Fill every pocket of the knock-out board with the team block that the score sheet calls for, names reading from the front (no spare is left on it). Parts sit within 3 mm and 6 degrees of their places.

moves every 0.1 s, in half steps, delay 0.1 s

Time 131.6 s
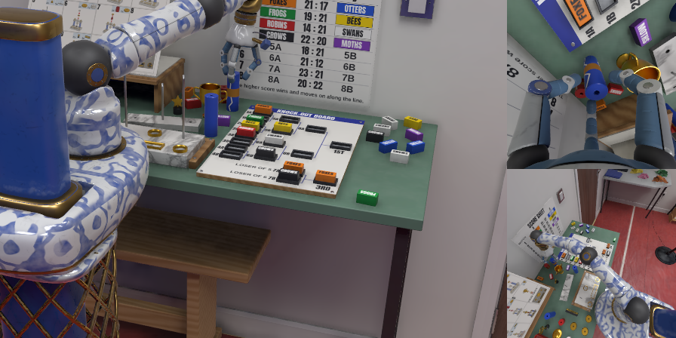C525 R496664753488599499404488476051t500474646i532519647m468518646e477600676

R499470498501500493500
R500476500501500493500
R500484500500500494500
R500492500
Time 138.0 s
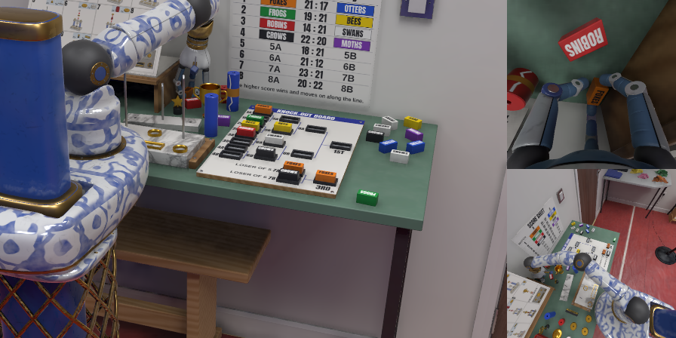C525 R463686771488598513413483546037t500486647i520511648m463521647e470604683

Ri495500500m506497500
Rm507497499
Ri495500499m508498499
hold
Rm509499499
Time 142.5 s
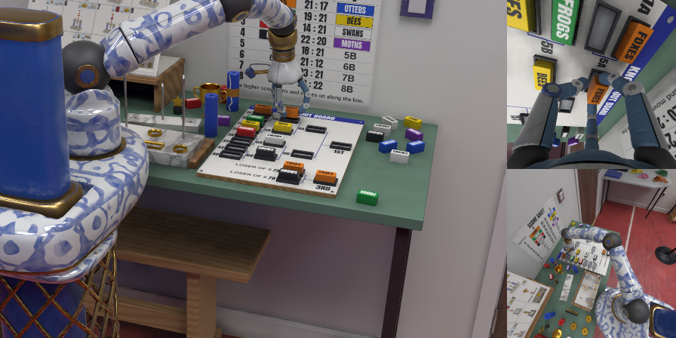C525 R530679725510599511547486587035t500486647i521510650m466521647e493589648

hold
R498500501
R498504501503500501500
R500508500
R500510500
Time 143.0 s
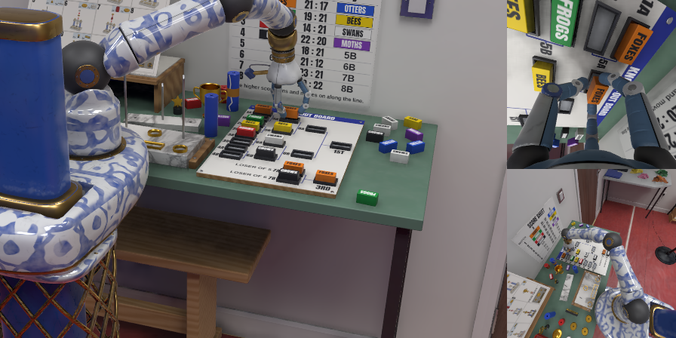C525 R530680725509599512547485587035t500486647i521510650m466521647e493589648

R500510500
R500510500
R500510500
R500508500
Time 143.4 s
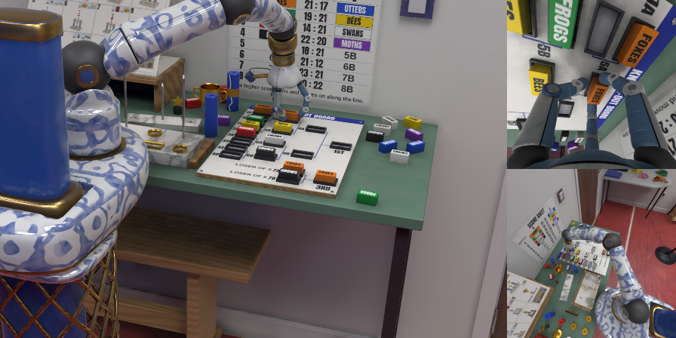C525 R530682725509599512547485587035t500486647i521510649m466521647e494591648

R500508500i496500499m500498499
R500500500m501497499
Rm501496499
Rm504497499
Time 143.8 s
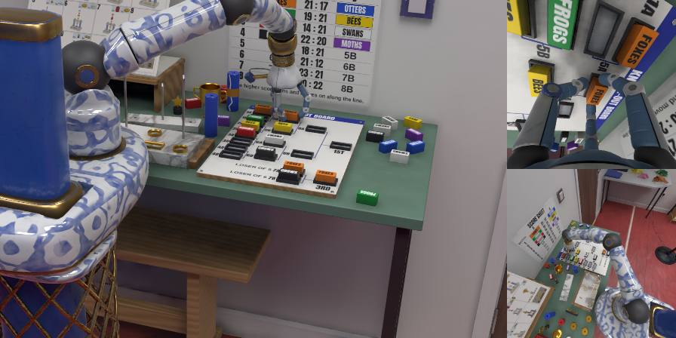C525 R530682725509599512547485587036t500486647i520510649m464519647e494591648

Rm506498499
Rm508499499
Rm509500499
R500502500497500499500m509501499
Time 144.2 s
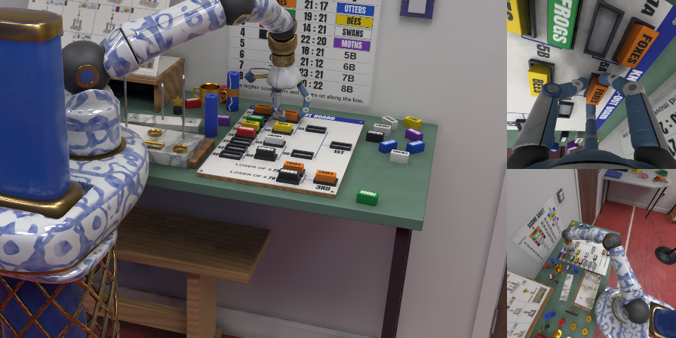C525 R530682725509599512547485587035t500486647i520510649m465519646e494591648

R500506500495500498500
R500508500493500499500i497500499
R500510500i497500500m507498499
Rm506497499
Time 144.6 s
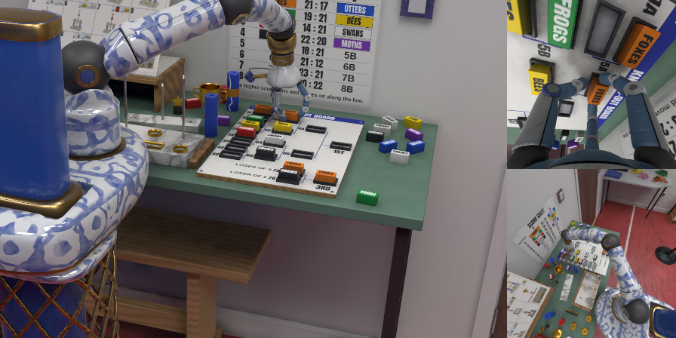C525 R530682725510599510546487588035t500486647i521510649m466521647e493591649

Rm505496499
Rm505495499
Ri498500500m505495499
R501500502500500500500
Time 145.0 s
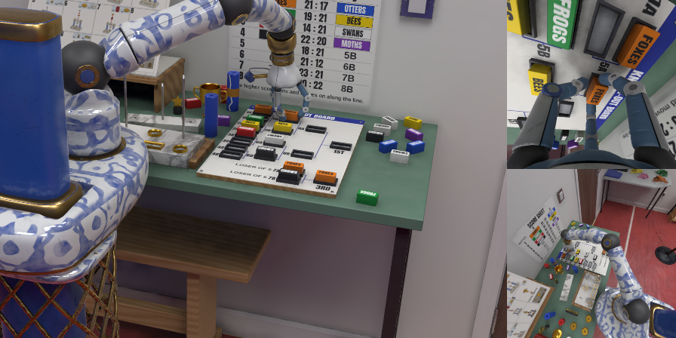C525 R530682726510599510546487588035t500486647i520510649m465519647e493591650

Rm506498499
R500502500m507499499
Ri498501500m507501500
Rm507502500
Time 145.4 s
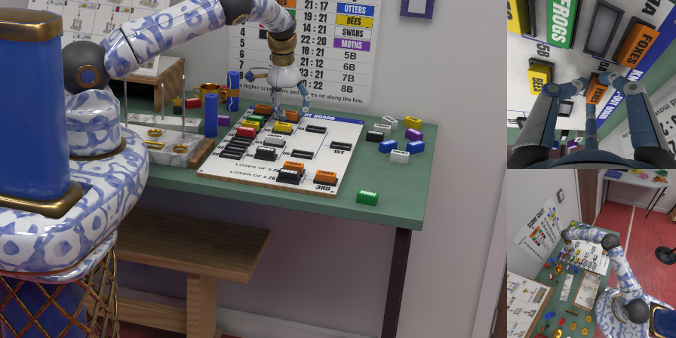C525 R530682726510599510546487588035t500486647i521509649m466519647e493591649

Ri503502500m494505501
Ri503502499m493503500
Rm492500500
Ri504502500m493500499
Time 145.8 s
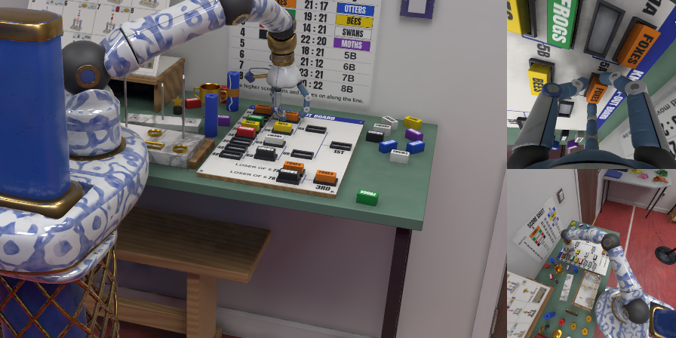C525 R530682726510599510546487588040t500486647i523510648m461523647e493591649

Ri506503501m495502499
Ri504503500m498503499
Ri501503499
hold
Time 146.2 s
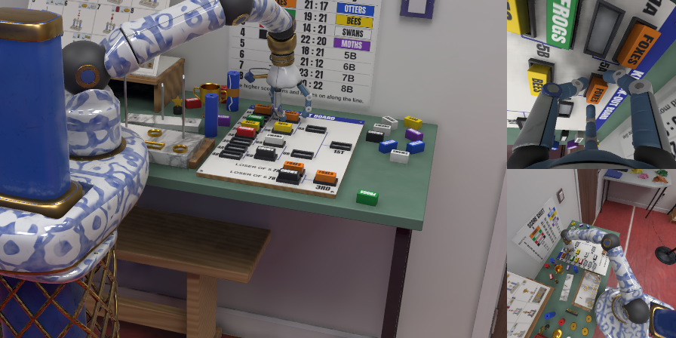C525 R530682726510599510546487588047t500486647i527514648m456525646e493591650

Ri499501499
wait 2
R500486500t500482500i501502499m516491500
R499470503500498500500t500476500i506504500m511494501
R492446508498488501500t500474500i511507500m504498500
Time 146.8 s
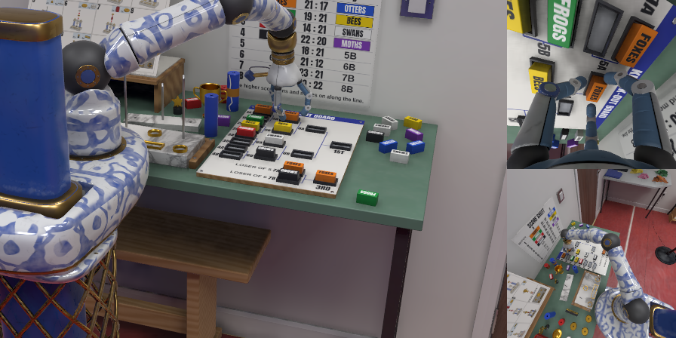C525 R530679726510599510546487588050t500472647i528516647m465520647e493590649

R486428514498474501500t500479500i515508500m492505500
R473418524496452502500t500486500i512507500m491506500
R460416534494432502500
R452418542494420500500
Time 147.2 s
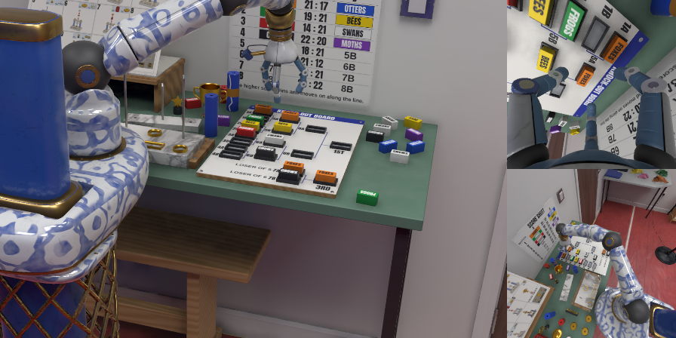C525 R526665730507599510521488597079t500452647i541523647m459524647e491586649

R449422543494416500500
R448442541493414499500
R449464539493412499500
R450484536493412499500
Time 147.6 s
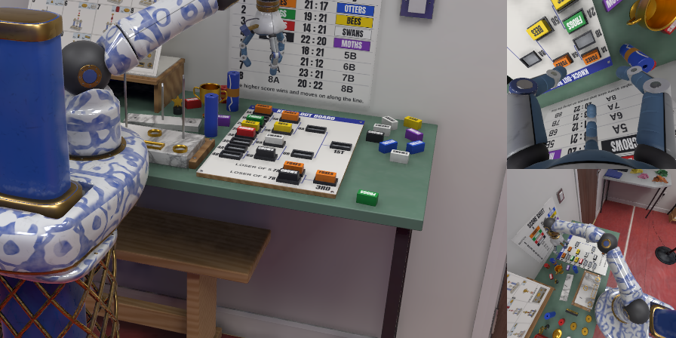C525 R515650738502600509459493591083t500450647i543525647m457525647e487585655

R449498534494414496500
R453502533496414495500
R454502530496412495500
R458506528498412494500
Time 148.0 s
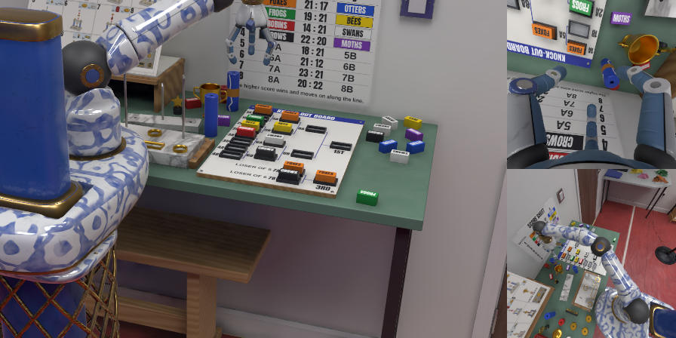C525 R503649746500600505408498540083t500450647i543525647m457525647e483588664

R460512528500416494500e487504521
R464526524500424496500
R471538519500438496500
R483534511501460497500
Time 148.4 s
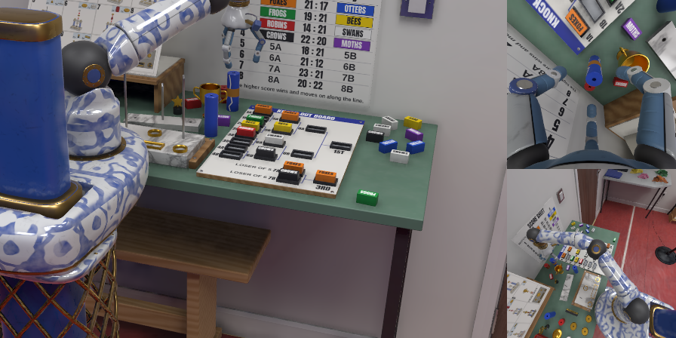C525 R496653751501600505401502489083t500450647i543525647m457525647e482590667

R492522506502480499500
R498510501500492500500
hold
hold
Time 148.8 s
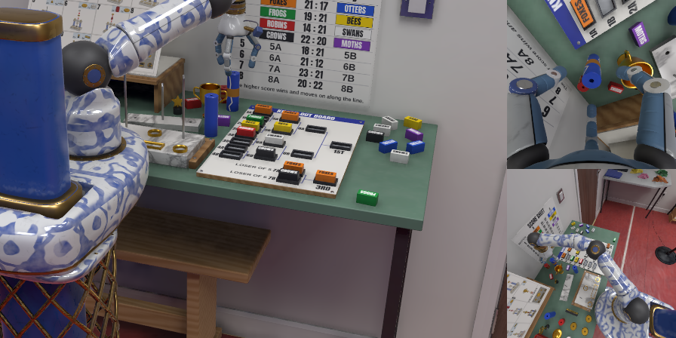C525 R494658752501600506403503475083t500450647i543525647m457525647e482592668

hold
R500506500t500506500i495497500m505497500
R500516500t500511500i490494500m509494500
R500524500t500512500i490494500m510494500
R500528500t500513500i489494500m511494500
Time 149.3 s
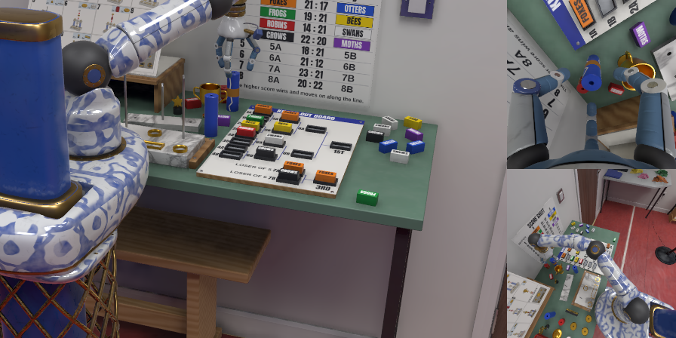C525 R494660752501600505403503475069t500458647i537521647m463522647e482593668

R500530500502500499500t500503499i497498499m503498499
R500530500t500507498i492495498m508495498
R500522500t500503500i496498500m504498500
R500512500t500504499i496498499m504498499
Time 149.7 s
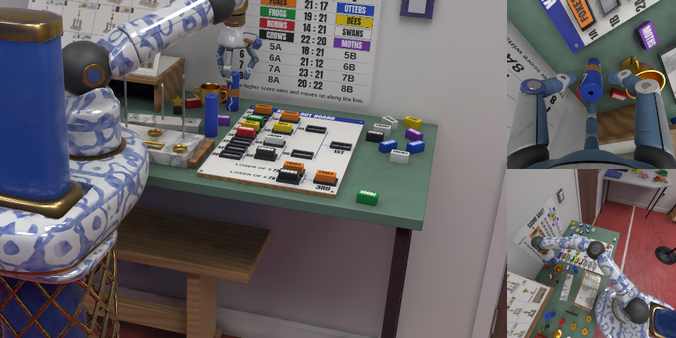C525 R494667752502600506403503475048t500468646i527516646m472516646e484596668

R500504500t500507499i492496498m508496498
Rt500501500i499499500m501499500
Rt500504499i495497499m505497499
Rt500497501i504502502m496502502
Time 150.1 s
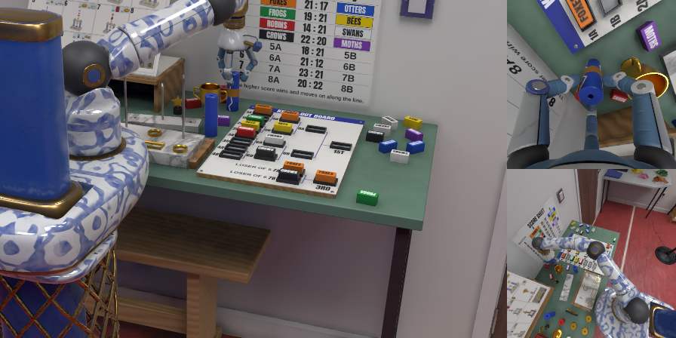C525 R494667752502600506403503475038t500472645i523513645m477514645e484596668

Rt500503502i497498501m503498501
Rt500503502i497498501m503498501
Rt500505501i497498501m503498501
Rt500505500i497498501m503498501
Ri497498501m503498501
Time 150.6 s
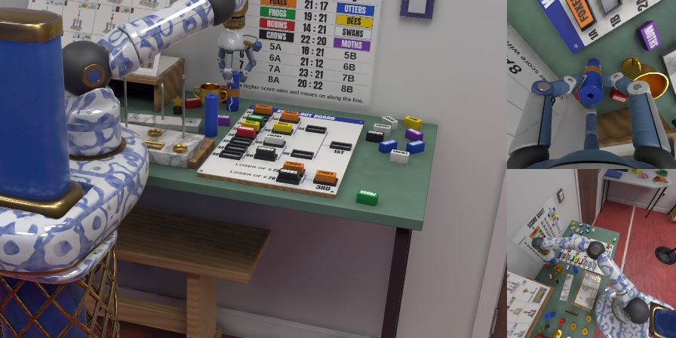C525 R494667752502600506403503475032t500477648i521512647m478512648e484596668

Rt500504499
Rt500505498i497498501m503498501
Rt500507497
Rt500508496i496498500m504498500
Rt500508496i495497499m505498499
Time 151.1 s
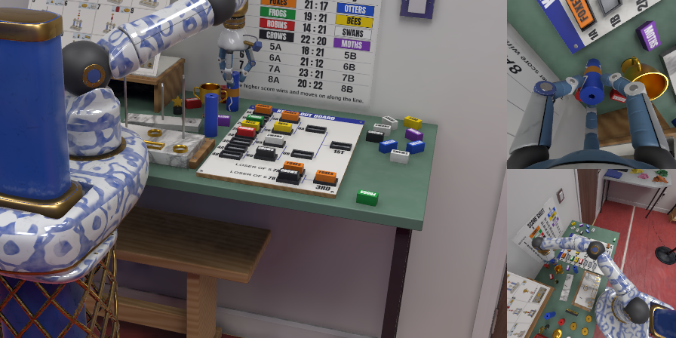C525 R494667752502600506403503475030t500480646i521512650m478512650e484596668

Rt500506497
Rt500504498
hold
hold
R500494500
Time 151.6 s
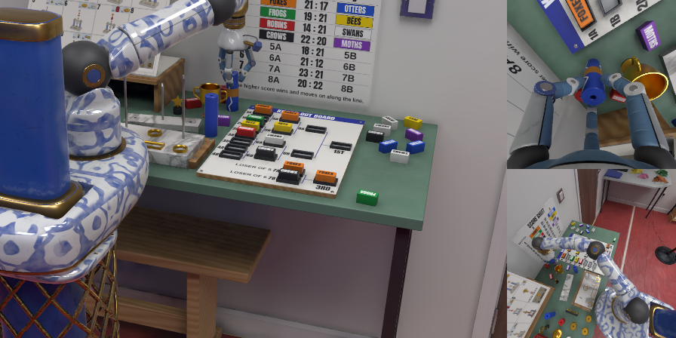C525 R494667752501600506403503475030t500480646i521512650m479513650e484596668

R500486500
R500474500
R500464500
R500458500
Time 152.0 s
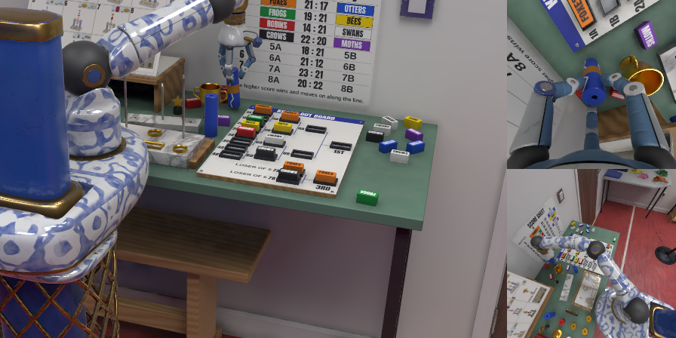C525 R494662752502600506403503475030t500481645i521512650m479513650e483594667

R500458500
R496460502
R492466506
R482478514
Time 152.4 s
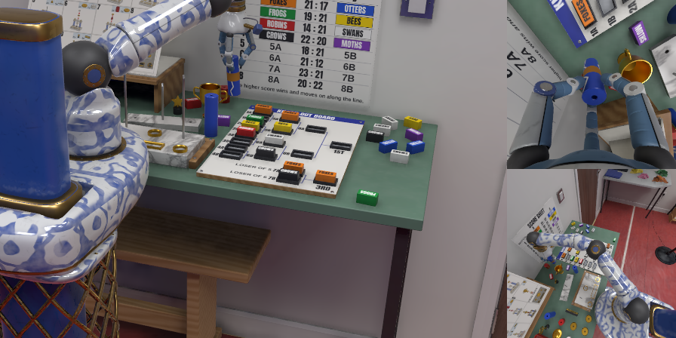C525 R493654753502600506403503475030t500481645i521512650m479513650e481591668

R471490525
R466496532
R462498533
R460500534
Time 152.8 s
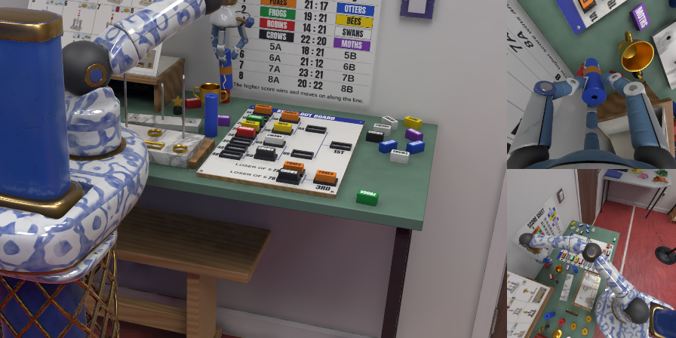C525 R488653758502600506403503475030t500481645i521512650m479513650e478592672

R460500534
R462500533
R462498533
R464500532
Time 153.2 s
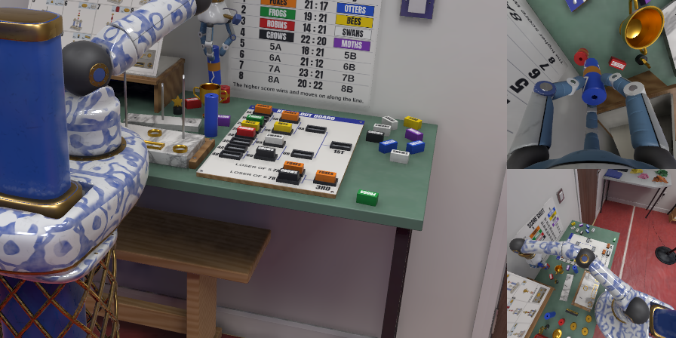C525 R479653765501600506403503475030t500481645i521512650m479513650e471594680

R468504528
R478514520
R489524509
R497532503
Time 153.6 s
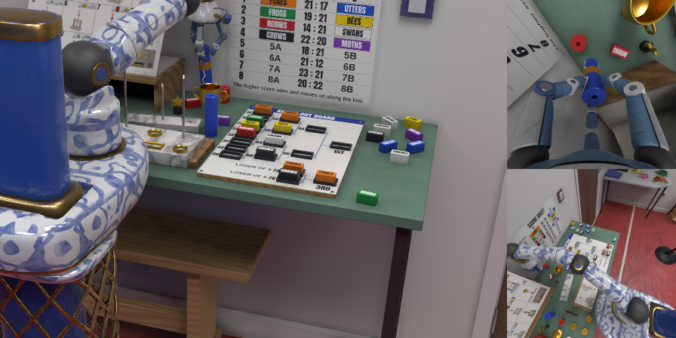C525 R473655771502600506403503475030t500481645i521512650m479513650e464597686

R500534500
R500534500
R499534498
R500524500
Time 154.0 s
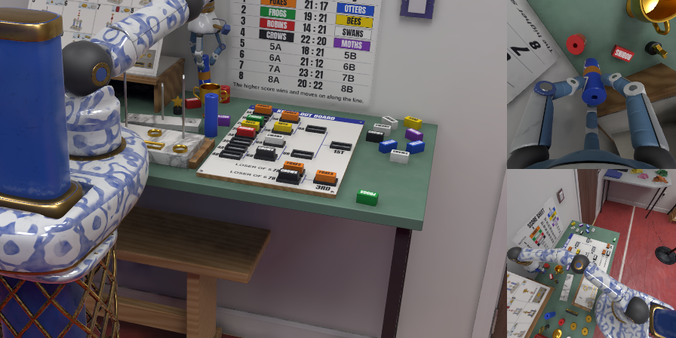C525 R473663771502600506403503475030t500481645i521512650m479513650e465600686

R500512500
R500504500
hold
hold
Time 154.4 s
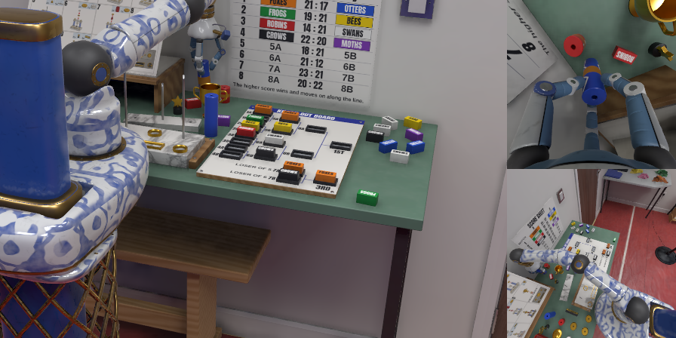C525 R473666771502600506403503475030t500481645i521512650m479513650e466602686

hold
R500498500498500501500
R500500500497500503500
R499502503496500506500
R501502502497500508500
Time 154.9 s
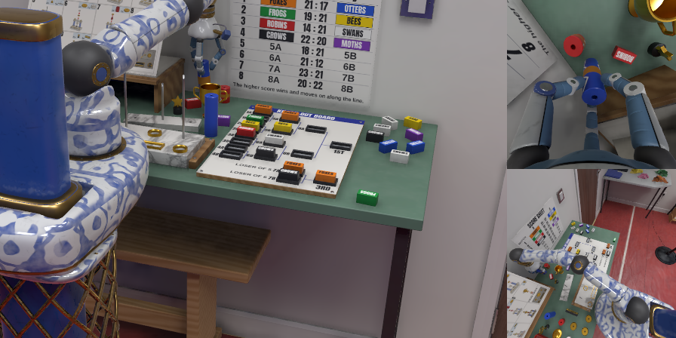C525 R473666771500600505403501475030t500481645i521512650m479513650e464603687

R499502503498500505500
R500504500499500503500
R500504500
R500506500
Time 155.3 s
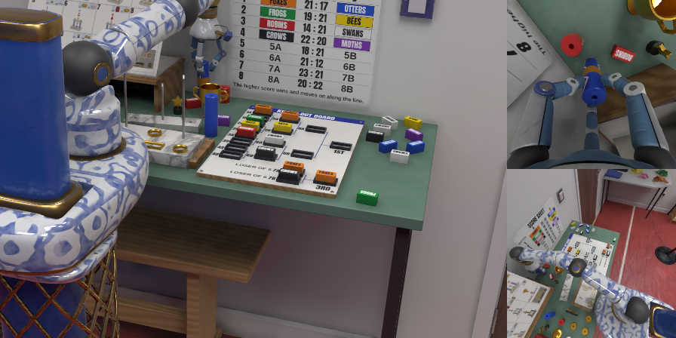C525 R473667771496600503403497475030t500481645i521512650m479513650e462605689

hold
hold
R500498500
hold
hold
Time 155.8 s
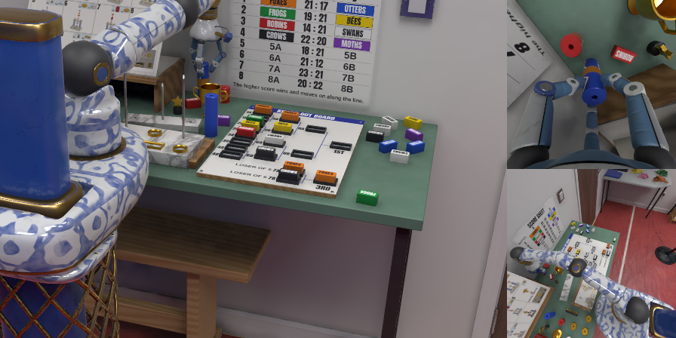C525 R473668771496600503403497475030t500481645i521512650m479513650e462606689

hold
R500500500
hold
Rt500496499i503502500m496502500
Ri503502499m497502499
hold
Rt500494500i504502500m496503500
Rt500493501i506503501m495503501
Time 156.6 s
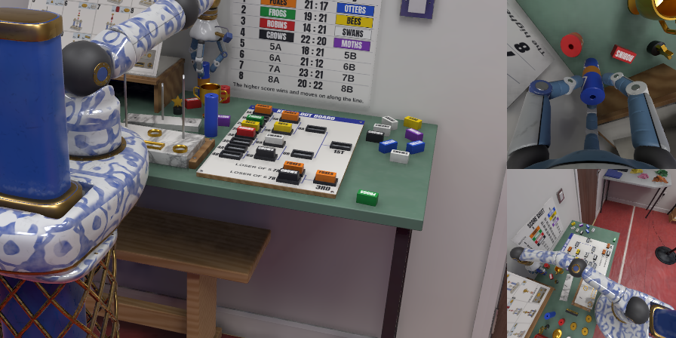C525 R473668771496600503403497475036t500477644i523514649m476515649e462606689

Rt500492501m496502501
Rt500494501i503502499m497501499
Rt500496501i503502499m497501499
Ri503502499m497501499
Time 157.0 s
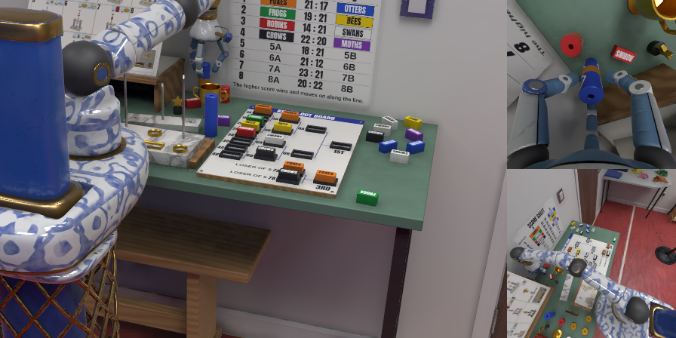C525 R473668771496600503403497475049t500469645i528516650m472517650e462606689

Ri503502499m497501499
Rt500499501i503501499
Ri502501499
Ri500500499m500500499
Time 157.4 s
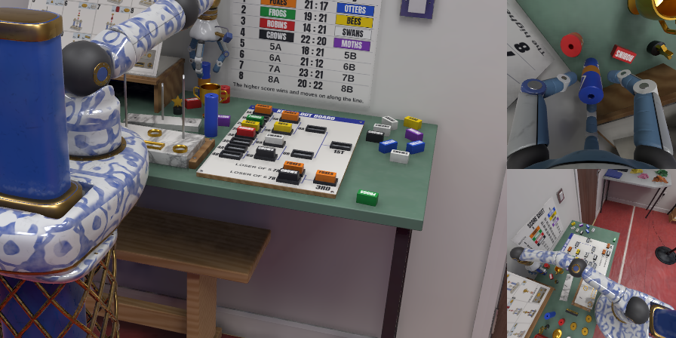C525 R473668771496600503403497475055t500466647i532518648m469518648e462606689

R500498500
R500492500i499499499m500500499
R500484500m500500499
R499476498502500499500
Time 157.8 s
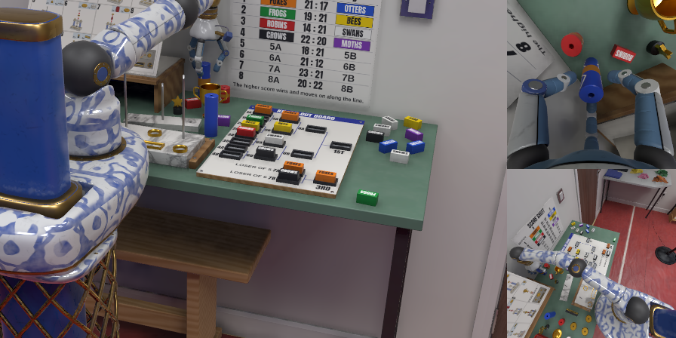C525 R473666771496600503403497475054t500466647i531518647m469518647e462605689

R499470498506500498500
R499464498507500497500
R501466493506504498500
R503470486504508498500
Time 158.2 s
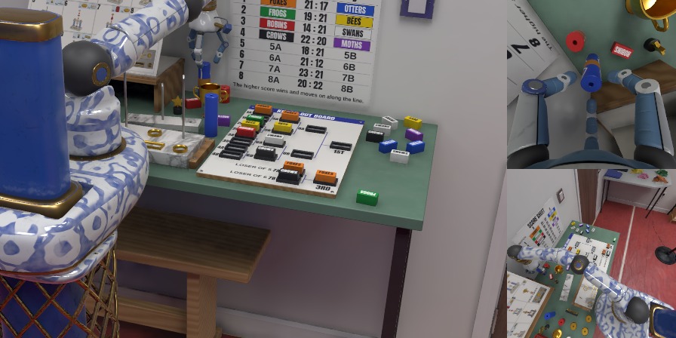C525 R473660771498600507403500475054t500466647i531517647m469518647e465601686

R508464466504524500500
R516452435505548502500
R531458413507570501500
R551482409507584501500
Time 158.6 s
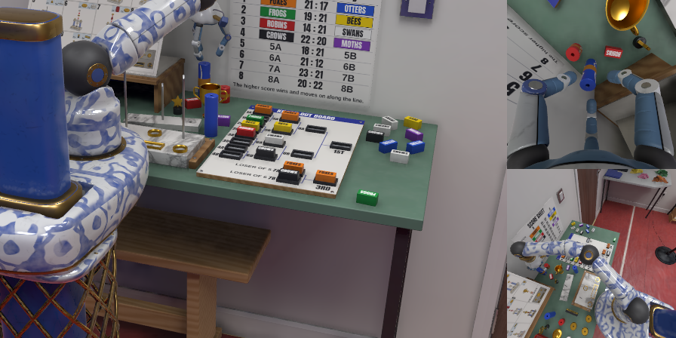C525 R475651761501599511400501501054t500466647i531517647m469518647e474591675

R574518423507590501500
R595550441508592499500
R608570462507588497500
R613576479505578496500
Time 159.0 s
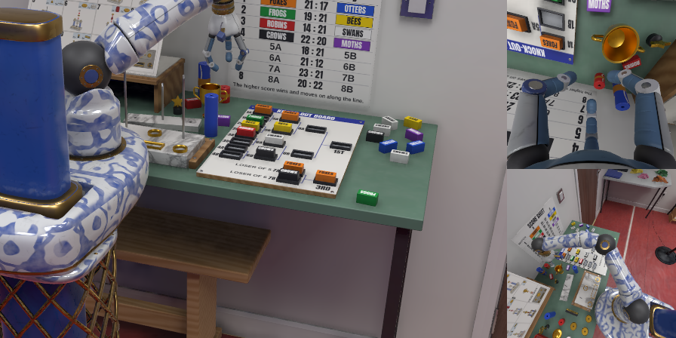C525 R493657747511598514422499563054t500466647i531517647m469518647e483581658

R594566491503560497500
R558546499503536497500
R527524502501516497500
hold
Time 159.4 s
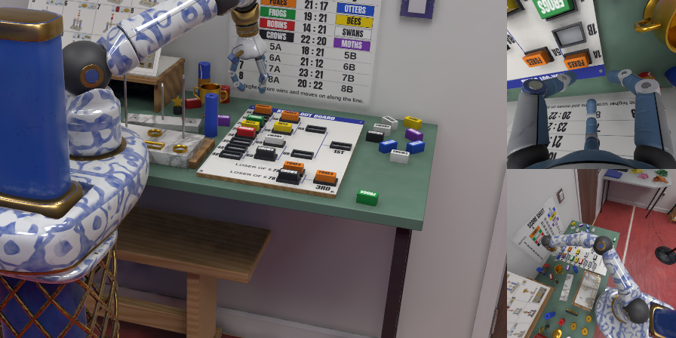C525 R510670745517598511452499588054t500466647i531517647m469518647e486589660

hold
hold
R500500500t500493500i496498501m503498501
Rt500490501i497499501
Rt500490501i497499501
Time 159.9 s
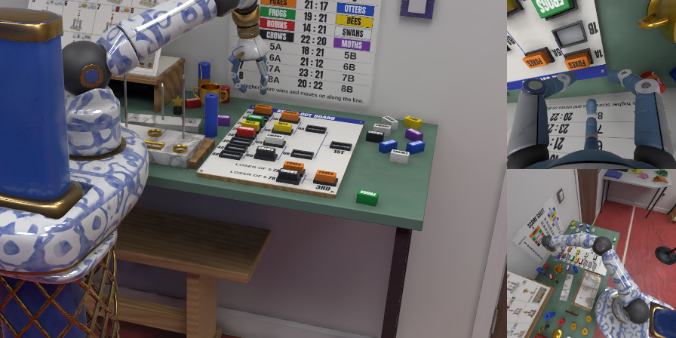C525 R510670745517598510452499588055t500463647i530517647m470517647e486590660

Rt500490501i497498501m503498501
Rt500490500i497498501m503498501
Rt500490500i497498501m503498501
Rt500491499i496498500m503498501
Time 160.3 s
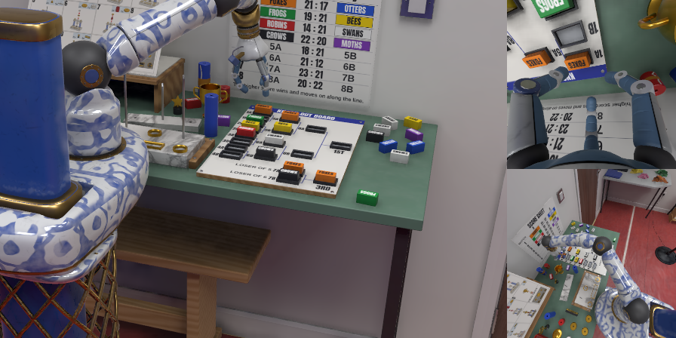C525 R510670745517598510452499588058t500451648i527515648m473515648e486589660

Rt500492499i495497500m504498500
Ri495497499m505497500
Ri495497499m505497499
Ri495497499m505497499
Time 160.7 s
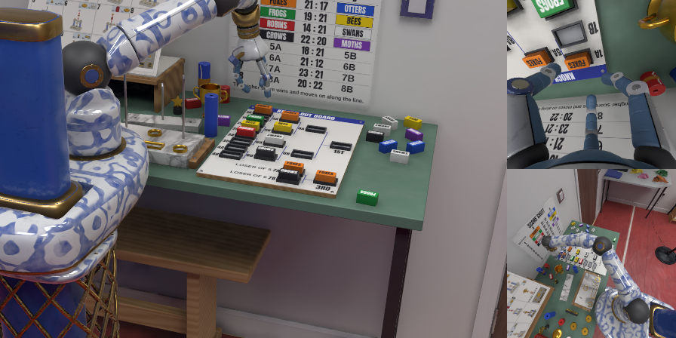C525 R510670745517598510452499588057t500441647i521512648m478513649e486589660

Ri495497499m505497499
Ri495497499m505497499
Ri496498499m505497499 B500496500
B500489500
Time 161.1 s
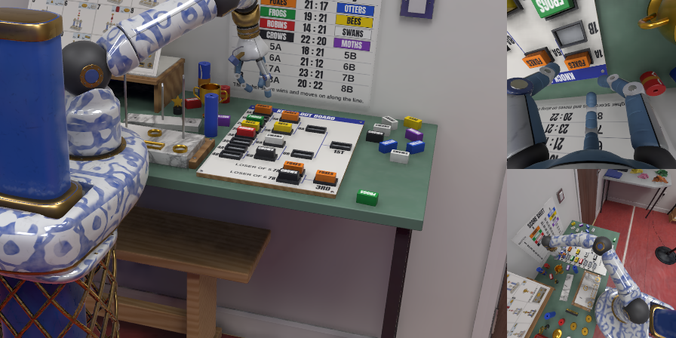C525 R510670745517598510452499588048t500440647i516509647m484509647e487589660

B500482500
B500475500
B500468500
B500461499
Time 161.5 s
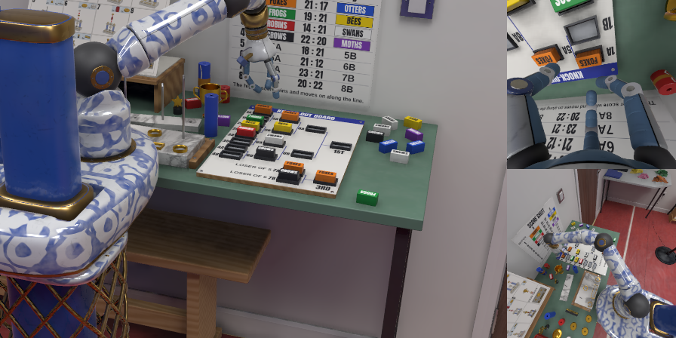C525 R517670743517598510452499588045t500440647i514508647m486508647e493589658

B500455499
B500451500
B500448500
B500446499
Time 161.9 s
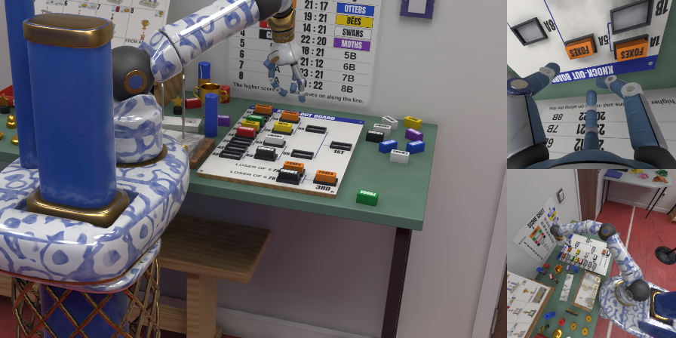C525 R538670737517598510452499588045t500440647i514508647m486508647e517589652

B500444499
B500444500
B500444500
B500446499
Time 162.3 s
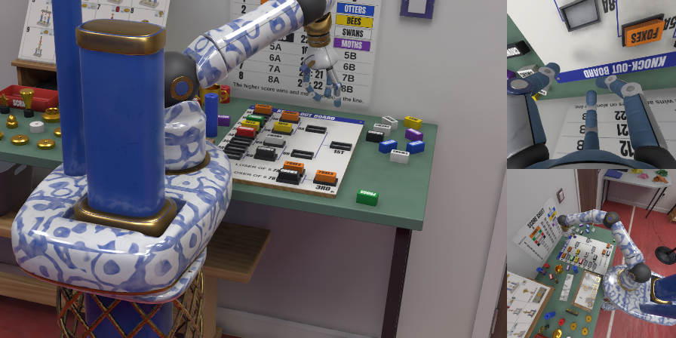C525 R561670731517598510452499588045t500440647i514508647m486508647e540589645

B500450499
B500454500
B500459500
B500464500
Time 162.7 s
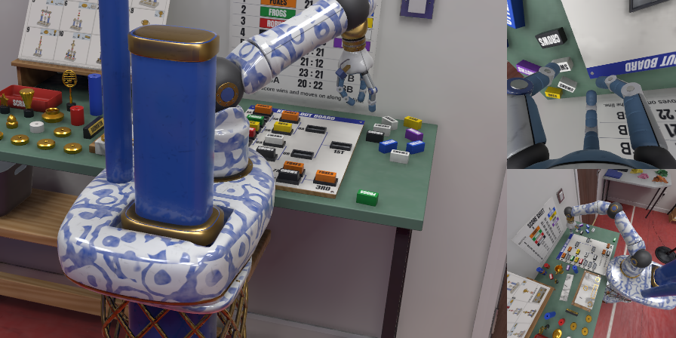C525 R582670725517598510452499588045t500440647i514508647m486508647e560590639

B500471500
B500478500
B500485500
hold
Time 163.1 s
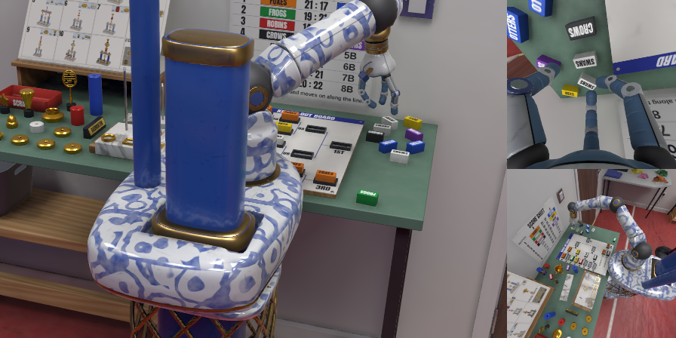C525 R593670721517598510452499588045t500440647i514508647m486508647e569590636

hold
hold
hold
hold
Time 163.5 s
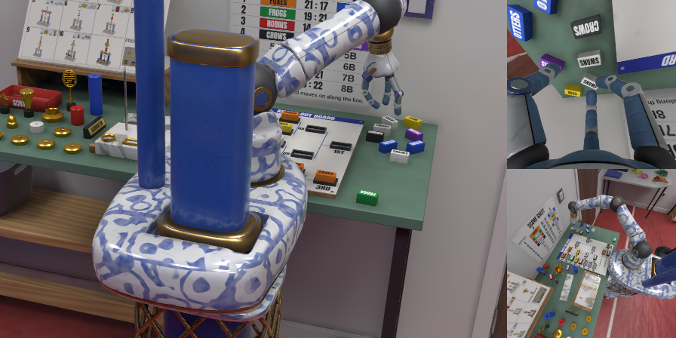C525 R594670721517598510452499588045t500440647i514508647m486508647e570589636

hold
R502500506
R505500513
R509506531
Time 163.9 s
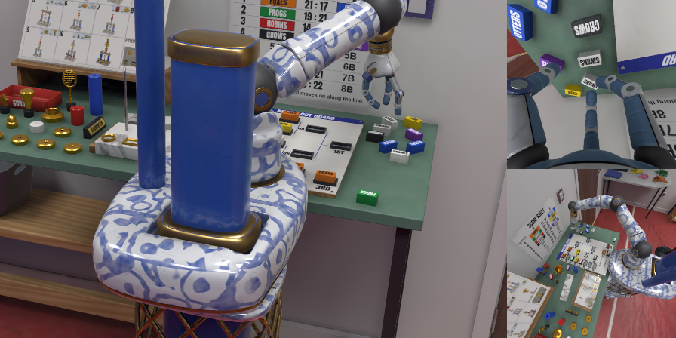C525 R594670722517598510452499588045t500440647i514508647m486508647e569591638

R512510549
R515520557
R516528554
R511524537
